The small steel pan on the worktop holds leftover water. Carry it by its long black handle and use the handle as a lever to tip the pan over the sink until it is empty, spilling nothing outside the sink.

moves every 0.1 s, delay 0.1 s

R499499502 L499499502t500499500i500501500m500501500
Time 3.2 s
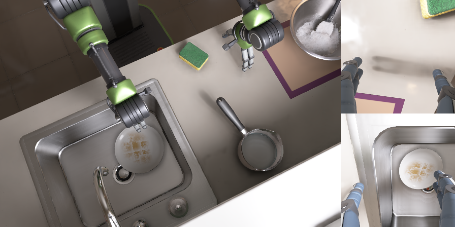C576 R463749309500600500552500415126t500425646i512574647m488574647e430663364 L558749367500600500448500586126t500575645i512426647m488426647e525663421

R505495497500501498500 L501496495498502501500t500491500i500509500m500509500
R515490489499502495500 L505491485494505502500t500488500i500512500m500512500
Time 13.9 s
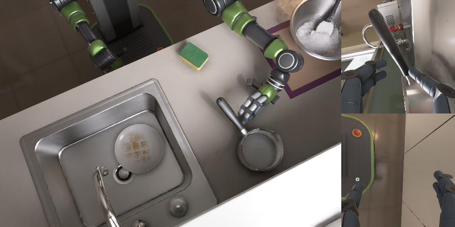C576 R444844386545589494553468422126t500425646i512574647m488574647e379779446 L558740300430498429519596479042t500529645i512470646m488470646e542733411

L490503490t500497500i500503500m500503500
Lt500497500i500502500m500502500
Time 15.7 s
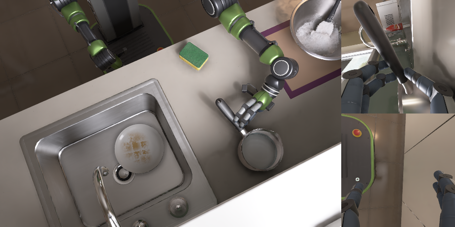C576 R444844386545589494553468422126t500425646i512574647m488574647e379779446 L556742296430498429518596480018t500519643i512477646m488491642e541732410

hold
L499493501
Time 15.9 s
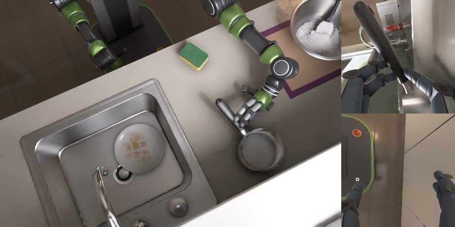C576 R444844386545589494553468422126t500425646i512574647m488574647e379779446 L556742296430498429518596480018t500519643i512477646m488491642e541732410

L499488501
L499481501
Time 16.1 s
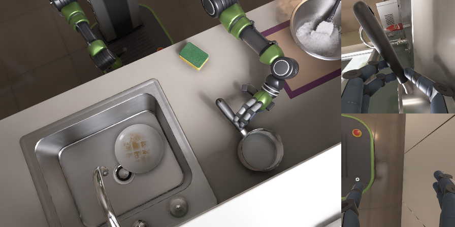C576 R444844386545589494553468422126t500425646i512574647m488574647e379779446 L556741296430498429518596480018t500519643i512476646m488491642e541732410

L499477502
L499476502
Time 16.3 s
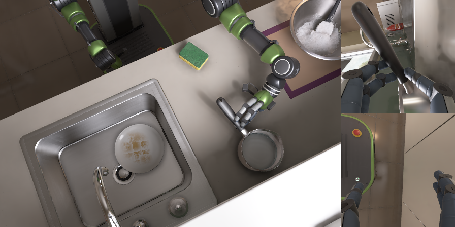C576 R444844386545589494553468422126t500425646i512574647m488574647e379779446 L556739296430498429518596480018t500519643i512476646m488491642e541731409

L499477502
L499483501497500498500
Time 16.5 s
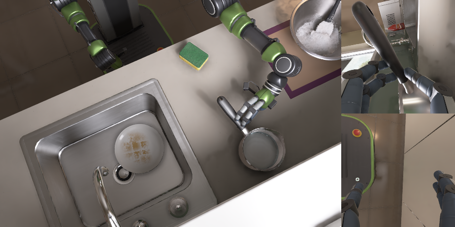C576 R444844386545589494553468422126t500425646i512574647m488574647e379779446 L556735296430498429518596480018t500519643i512476646m488491642e541731409

hold
L499494501
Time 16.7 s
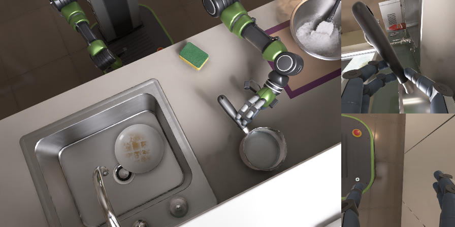C576 R444844386545589494553468422126t500425646i512574647m488574647e379779446 L556733296430498429518596480018t500519643i512476646m488491642e541730409

hold
hold
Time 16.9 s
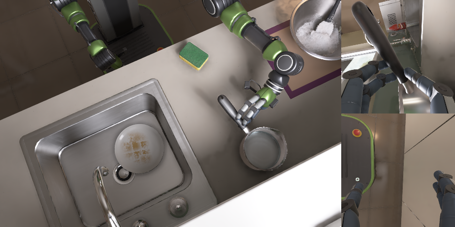C576 R444844386545589494553468422126t500425646i512574647m488574647e379779446 L556733296430498429518596479018t500519643i512476646m488491642e541730409

hold
hold
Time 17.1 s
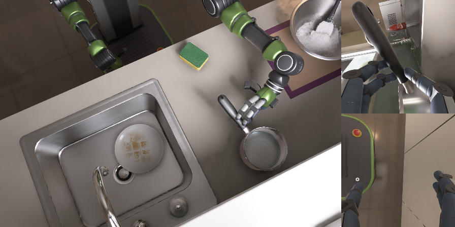C576 R444844386545589494553468422126t500425646i512574647m488574647e379779446 L556732296430498429518596479018t500519643i512476646m488491642e541730409

hold
L499498502
